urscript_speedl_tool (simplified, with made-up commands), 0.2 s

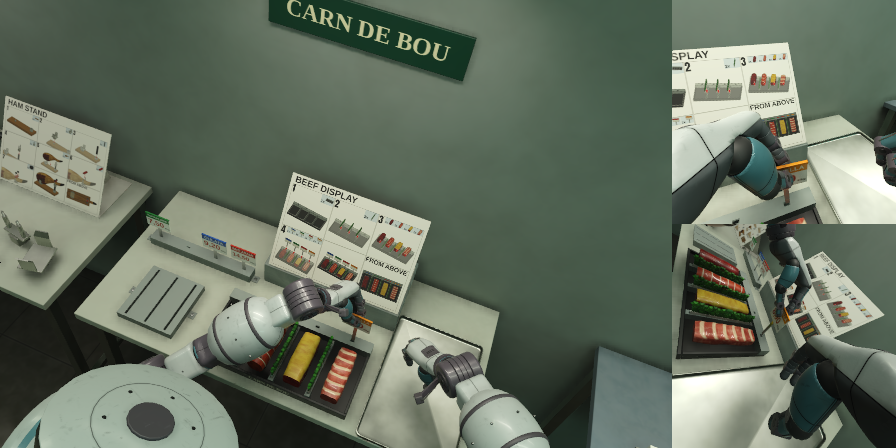R 362 1337 684, 16 98 7, -40 0 92, 58, tips 21 19 153, 30 98 155, 6 97 155. L 201 1326 835, 45 88 -13, -37 5 -93, 0, tips 21 -45 153, 29 -64 155, 6 -66 155. Base. Camera 1492, 8 75 66, 99 -11 0

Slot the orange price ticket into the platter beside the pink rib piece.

right: speedl(in_tool([0.000, 0.000, 0.000, 0.00, 0.00, 0.00]), a=5)
right: rq_move(130)
right: set_thumb([0.000, 0.000, 0.000])
right: set_index([0.000, 0.000, 0.000])
right: set_middle([0.000, 0.000, 0.000])
left: speedl(in_tool([-0.006, 0.000, 0.010, 0.09, -0.04, -0.10]), a=5)
left: rq_move(255)
left: set_thumb([0.000, 0.000, 0.000])
left: set_index([0.000, 0.000, 0.000])
left: set_middle([0.000, 0.000, 0.000])
set_base([0.000, 0.000, 0.00])
